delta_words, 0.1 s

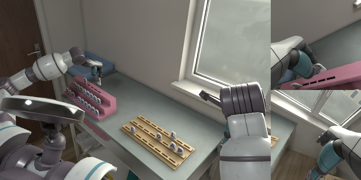R 330 490 468, 0 100 1, 81 -1 58, 119, tips 21 -14 152, 30 130 154, 6 130 155. L -248 694 1248, 6 100 8, -55 10 -83, 0, tips 21 -47 153, 25 -67 155, 9 -56 79. Camera 1738, 1 53 85, 100 -1 0

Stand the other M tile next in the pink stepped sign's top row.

R near 1 tipaway 0t500500500i500500500m500500500 L left 53 up 2 away 40 tipaway 0 open 1t502484495i503517493m500501501
